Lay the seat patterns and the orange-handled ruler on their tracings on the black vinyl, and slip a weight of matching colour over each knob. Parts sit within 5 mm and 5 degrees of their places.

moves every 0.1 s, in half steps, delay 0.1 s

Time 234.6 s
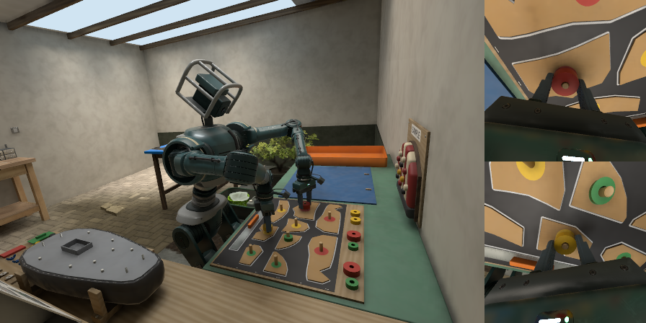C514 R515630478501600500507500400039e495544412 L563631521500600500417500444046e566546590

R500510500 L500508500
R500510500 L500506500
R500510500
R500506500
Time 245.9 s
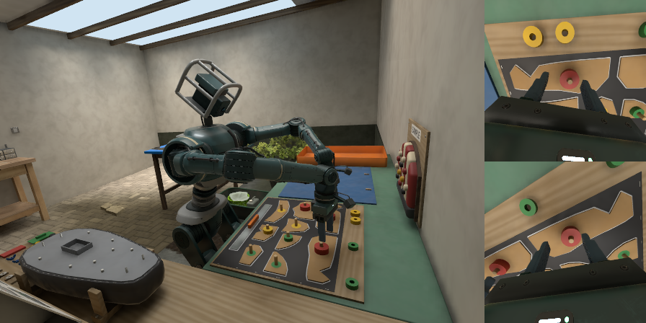C514 R563618439501600499439500420062e496543413 L588619494512599489430501429062e569542571

R580504505501478502500 L587504513514522511500
R574514506500478500500 L580514514514520511500
R557518503499484498500 L563518510511516508500
R534520501500490500500 L537520508506510504500
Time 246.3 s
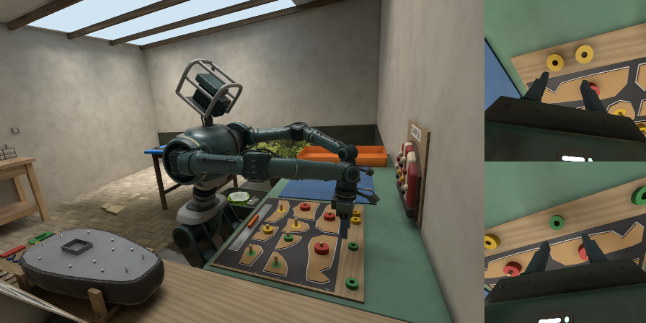C514 R580619441500600500453500412062e508549428 L607619497502600498419500441062e568548561

R516514501 L518514505
R505508502 L507508501
R502504499 L502504499
hold
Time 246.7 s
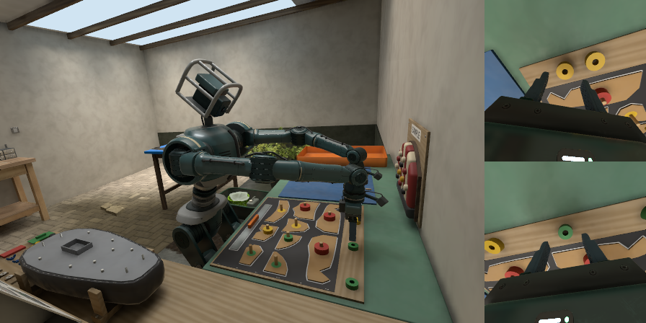C514 R585622441500600500457500410062e512553435 L612623498500600501417500444062e567552556

hold
hold
R501508497499500498486 L502508499500500500492
R503518496499502498500 L504516498497500499500
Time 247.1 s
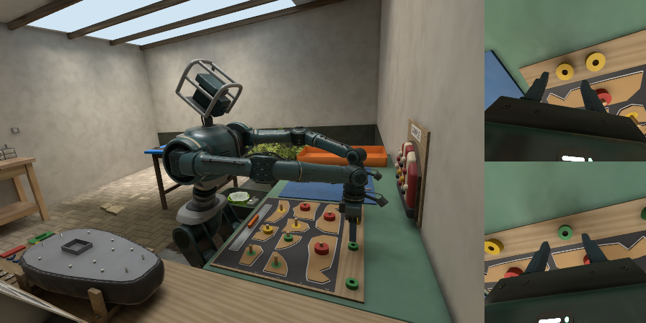C514 R585622441500600500457500410062e512553435 L612623498500600501417500444061e567552556

R501530497 L502528499
R502534499 L500536500
R502536499 L500538500e498518487
R500534500 L500534500e498514487
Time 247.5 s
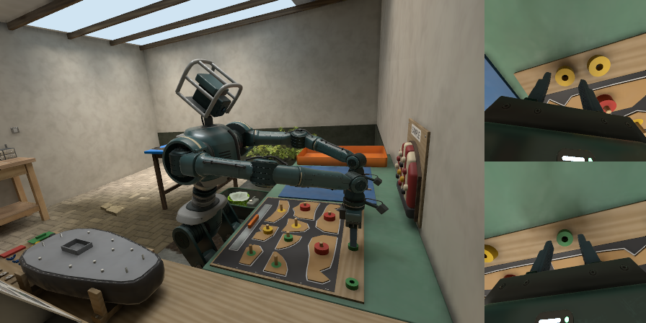C514 R586629440501600500456500410048e512557436 L612630498500600499417500444054e567555556

R498526501 L500526500
R500516500 L500516500
R502508499 L500506500
L500502500
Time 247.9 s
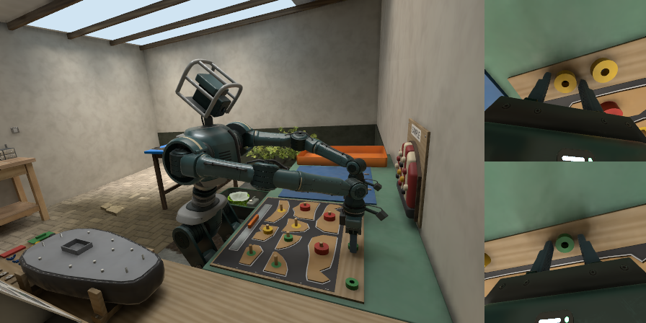C514 R586634440501600500456500410048e512560438 L613634498500600499417500444054e567558554

hold
hold
R500500500500500500473 L500500500500502500473
hold
hold
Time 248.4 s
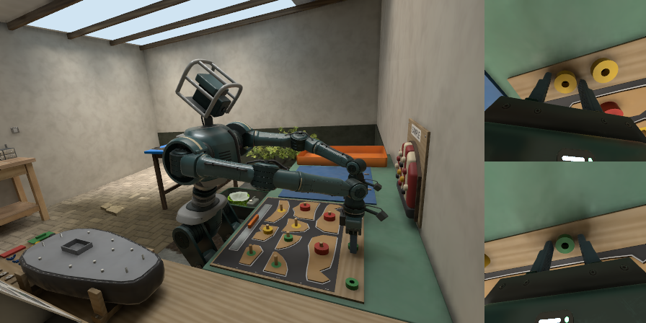C514 R586634440501600500456500410046e512561439 L613635498500600499417500445048e567558554

hold
hold
hold
R500496500 L500496500
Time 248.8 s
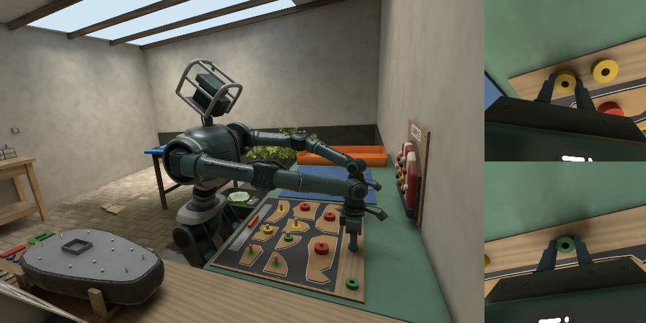C514 R586634440501600500456500410033e512561439 L613635498500600499416500445037e567558554

R500472500 L499472498
R497444499 L499444498
R490432498500498500500 L493430499
R480436496 L479434497
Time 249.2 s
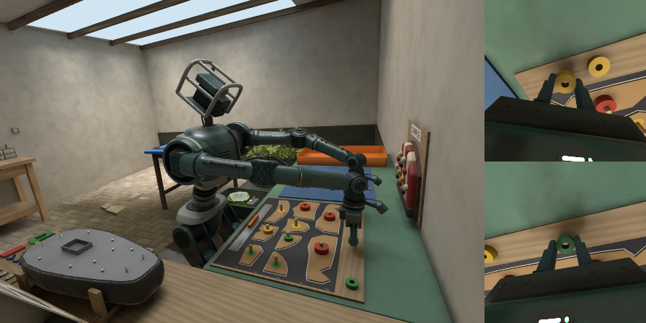C514 R585626440501600499456500410033e512557436 L612627498501600499416500445037e567555555

R453454490500496500500 L454452491500504500500
R423472484500492500500e443452414 L427472487501510502500e506466526
R406484481501490502500e431456413 L409484482501512502500e501466520
R397490481501488502500 L400490482500510500500
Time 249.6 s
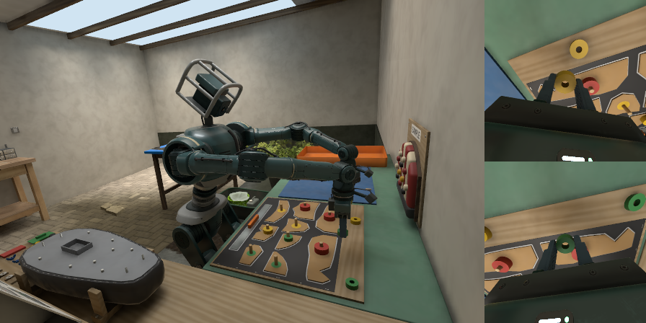C514 R573617438502600499460500408033e504547422 L600618495500600500414500449037e568547561

R395496480501488502500 L398494483500510500500
R395498480501488502500 L397496481501512502500
R394502478501488502500 L397498481501512502500
R394504478501488502500 L397502481500512500500e497490486
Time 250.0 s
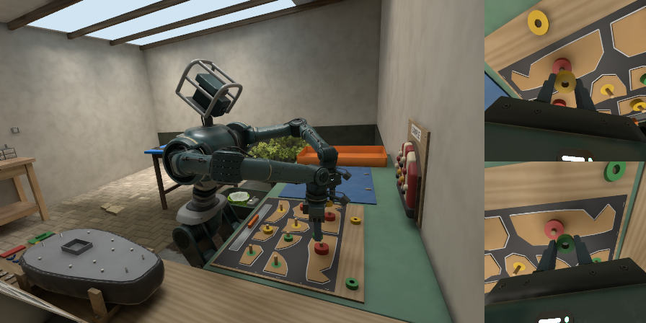C514 R550616433501600499469500405033e486541405 L577617491500600500410500456037e568542564

R394506478501488502500 L396504479500512500500e496486478
R395508480501490502500 L399506480501512502500e495490471
R402514481501490502500 L405512484501510502500
R416518483498490501500 L417518485501508502500
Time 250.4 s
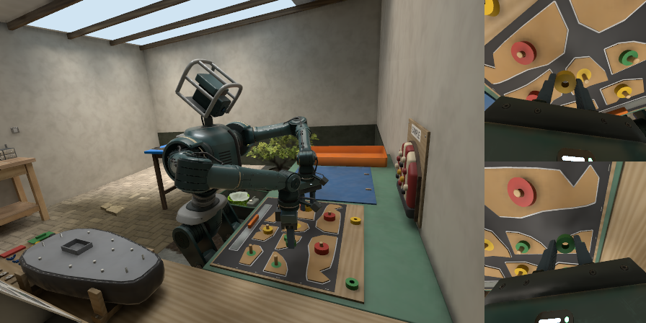C514 R527618429501600500477500403033e466540395 L555618487500600500406500465037e567540559

R444520490498494501500 L444520490498506501500
R471520494501496502500 L471518494498504501500
R488514497501498502500 L488514499
R497506499
